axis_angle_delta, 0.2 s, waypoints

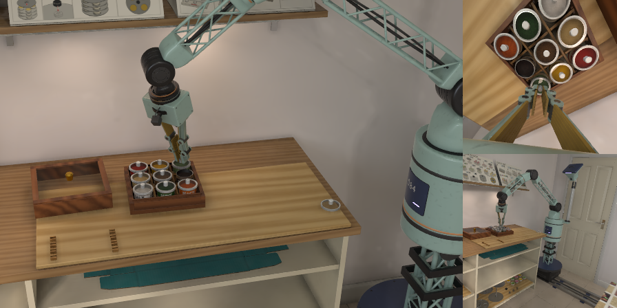R 862 -201 102, -22 -21 -95, 68 -73 0, 12. Camera 1190 1565 1066, -24 -85 -47, -97 26 2

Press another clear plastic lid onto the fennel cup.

position: 0.1 0.0 -0.1; rotation: 0.54 0.54 -0.65 0.2; gripper: 0.0
